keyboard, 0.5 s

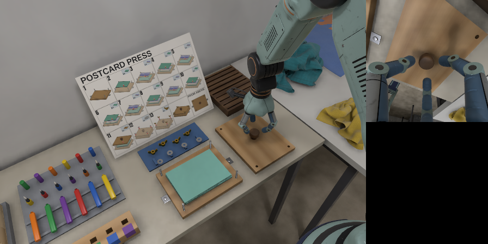R 182 705 592, 1 100 -1, 85 0 52, 47, tips 0 -32 146, 27 16 146, -27 16 146. Base. Camera 1559, -6 75 66, 100 8 0

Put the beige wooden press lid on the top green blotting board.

> d1 f25 s1
